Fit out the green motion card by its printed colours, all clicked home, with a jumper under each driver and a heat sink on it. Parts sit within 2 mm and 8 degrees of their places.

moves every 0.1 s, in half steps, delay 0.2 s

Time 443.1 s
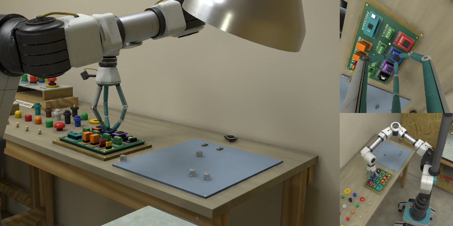C513 R453595611500600500567500574021t500483699i514508699m485508699e510502546

Rt500514496i483490494m517491494
R497514497t500508498i487494496m515493496
Rt500502500i489496497m513495497
Rt500499501i493498499m509497499
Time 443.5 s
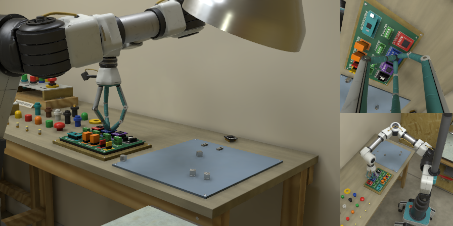C513 R453595611500600500567500574009t500493696i511504697m487505697e510502546

Rt500496501i496500499m506499499
R497512497t500494502i498501500m504500500
R497510497t500487503i505505501m497504501
R497506497t500479503i513510502m488509502
R497500497t500479503i516511503m485511503
R497490497t500481503i516510503m485511503
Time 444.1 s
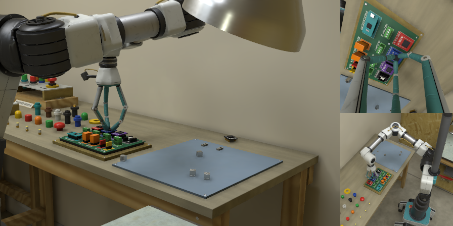C513 R453595611500600500567500574019t500484697i514508697m485507697e510502546

R497478497t500492501m486509503
R499464498501502502500t500499500i502501500m493504501
R503454497503506501500t500502500i499499500m501499500
R515460499503520501500m503498499e512480479
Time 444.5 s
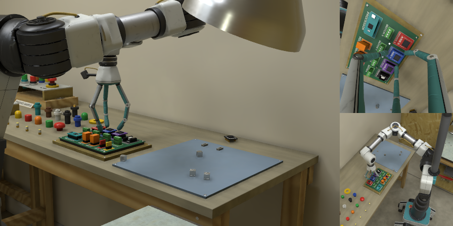C513 R453592611500600500567500574056t500466700i529517700m469518700e510501545

R532476499504540501500i498499500e516482473
R551492501505564502500
R570500501508584506500m501499500
R580502499510596509500
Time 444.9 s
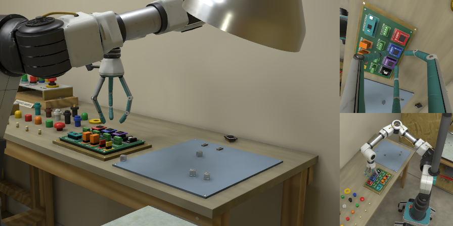C513 R458587611499600502581499558051t500468700i527516700m472516699e513498540

R585504500510600509500
R585504500510602511500e539508435
R585504500509604514500e534508439
R585504500510604516500e532508436
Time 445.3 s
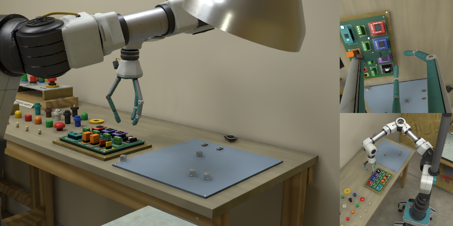C513 R473588611497600509600503501050t500468700i527516700m473516699e520499529

R587504499508602516500
R585504502507602519500
R585504500505602521500
R585504500506602523500
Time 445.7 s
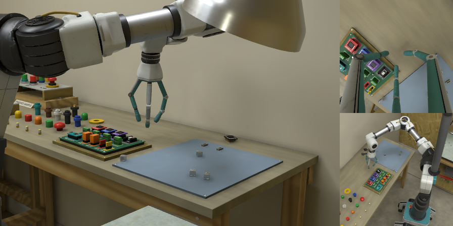C513 R489589612495598517580514442050t500468700i527516700m473516699e525501518

R585504500507600525500
R585504500506600528500e517518452
R585504502504600528500e514516455
R585504502504600530500e512516462
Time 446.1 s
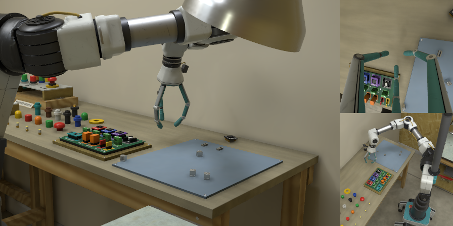C513 R504590613492597525527526407050t500468700i527516700m473516699e529505509

R585502502503598533500e510516462
R585504500504598535500
R585502500502598535500
R585506500501596538500
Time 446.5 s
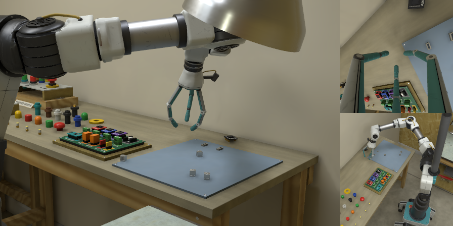C513 R520591613490594532464527411050t500468700i527516700m473515699e531507502

R585504502501596540500
R585504502502596542500
R585502500500594542500
R582504498501590544500
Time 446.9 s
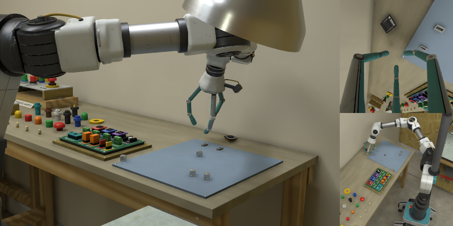C513 R536592614489591539415511449050t500468700i527516700m473515699e532511498

R578504500500586542500e502516499
R570504499499574539500
R553500500501560532500
R536498500500542523500
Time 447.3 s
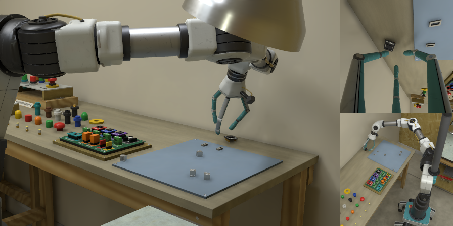C513 R551593614487588545401486499050t500468700i527516700m473515699e532513497

R519498500500524513500
R508496499499512504500
hold
hold
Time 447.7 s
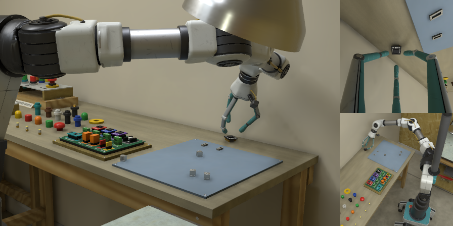C513 R556593615487587548405475519050t500468700i527516700m473515699e532514497

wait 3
R496502499
R494508502
R492520507
R492528513
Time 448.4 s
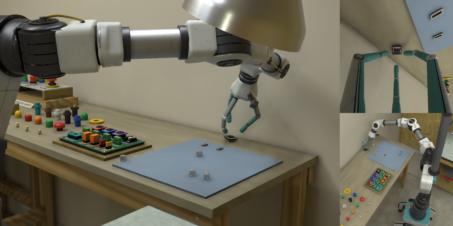C513 R556594615487587548405475519050t500468700i527516700m473515699e532515497

R491530516
R493524515
R493516509
R496506506
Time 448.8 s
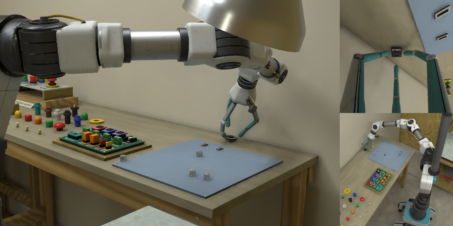C513 R555599617487587548405475519050t500468700i527516700m473515699e532517501

hold
hold
hold
hold
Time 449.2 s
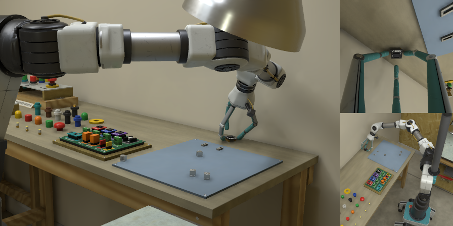C513 R555601618487587548405475519050t500468700i527516700m473515699e532518501

hold
Rt500507500i494496500
hold
Rt500507500
Rt500505499
Rt500508499i497498499
Rt500509498i496497498
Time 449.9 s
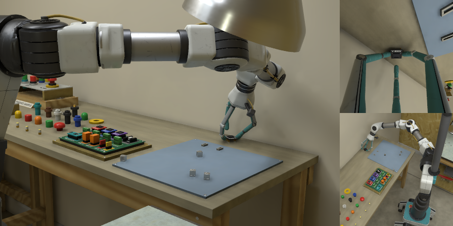C513 R555601618487587548405475519042t500475700i523513700m473515699e532518501

Ri495495498
Ri494492498
Rt500504499i494490498
Rt500502499i495489498
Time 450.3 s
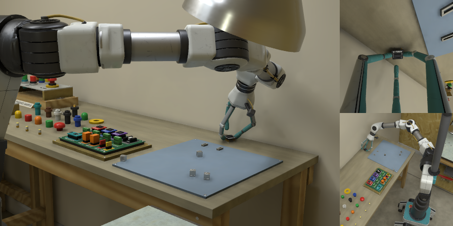C513 R555601618487587548405475519040t500480699i523515700m473515699e532518501

hold
hold
hold
R497496499
